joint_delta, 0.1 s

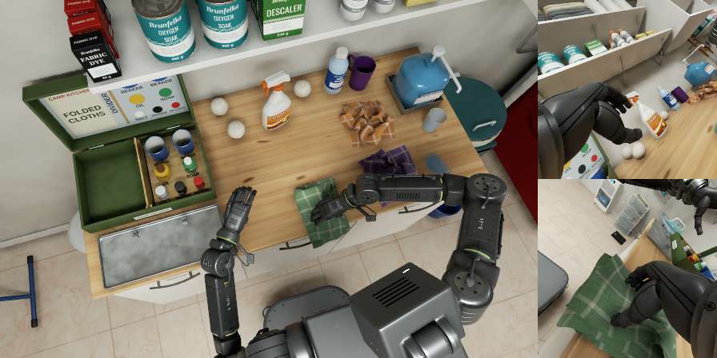R joints 66 50 -94 115 86 -43 -33, 387 -76 917, 0 2 -100, 0 100 2, 60, tips 10 4 105, 17 75 105, 3 78 106, -10 73 102, -22 71 93. L joints -8 21 5 129 -107 38 140, 473 150 1071, 64 -51 -58, -45 35 -82, 38, tips 13 -14 104, 18 -65 105, 3 -65 105, -11 -65 102, -24 -66 92. Torso joints 801. Base. Camera 141 207 2077, 35 -12 -93, -29 -96 1

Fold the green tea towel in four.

R517528519527523490511473t503522498i500488500m500492499r500499500l499502499 L500500500501500500500501t500500500i499499500m500499500r500500500l500500500 B500500500
